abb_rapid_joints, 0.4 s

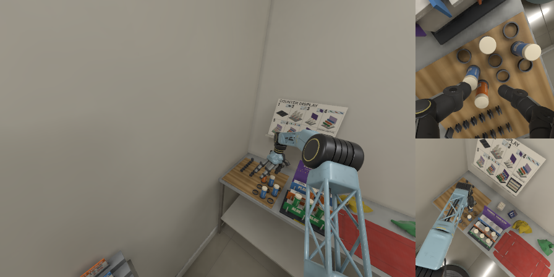R joints 17 50 14 67 -12 65 -118, 883 -131 167, -2 0 -100, -43 90 1, 42, tips 0 -34 176, 30 122 160, 0 32 178, -30 125 157. Torso joints 493. Base. Camera 31 217 854, 88 14 -46, 16 -99 0
MoveAbsJ [16.7,49.6,14.2,67.3,-11.7,65.4,-117.7], vmax, fine, tool0;
g_MoveTo 42.5;
Set_thumb [0.0,-33.9,176.1];
Set_index [30.3,121.9,159.5];
Set_middle [0.0,31.9,178.5];
Set_ring [-30.3,124.6,157.0];
Set_torso [492.9];
Set_base [0.0,0.0,0.0];

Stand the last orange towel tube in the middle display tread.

MoveAbsJ [13.1,58.5,13.9,54.2,-12.5,68.8,-116.5], vmax, fine, tool0;
g_MoveTo 42.7;
Set_thumb [0.0,-33.8,175.9];
Set_index [30.3,124.9,156.5];
Set_middle [0.0,32.0,178.4];
Set_ring [-30.3,124.4,157.7];
